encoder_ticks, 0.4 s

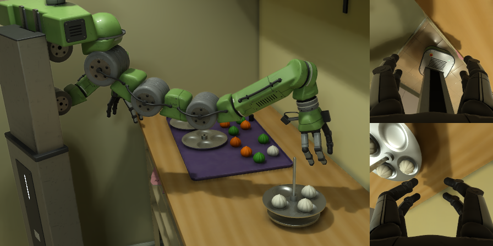R joints 54 53 12 55 129 133 54, 458 -729 997, 12 -23 -97, 92 39 2, 51, tips 19 -34 146, 18 33 146, -18 33 147, -18 -33 146. L joints -1 -59 90 86 110 160 -142, 344 192 901, 0 0 -100, 31 -95 0, 126, tips 18 74 147, 18 -74 147, -18 -74 147, -18 74 147. Torso joints 673. Base. Camera -632 -1531 1663, 55 74 -38, 78 -62 -6
2659,2652,2182,2677,3516,3557,2665,51,19,-34,146,18,33,146,-18,33,147,-18,-33,146,2040,1381,3071,3022,3295,3867,434,126,18,74,147,18,-74,147,-18,-74,147,-18,74,147,673,0,0,2048

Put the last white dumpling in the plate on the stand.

2548,2458,2286,2863,3433,3635,2645,53,19,-34,146,18,34,146,-18,34,147,-18,-34,146,2039,1381,3071,3022,3295,3867,434,126,18,74,147,18,-74,147,-18,-74,147,-18,74,147,673,0,0,2048
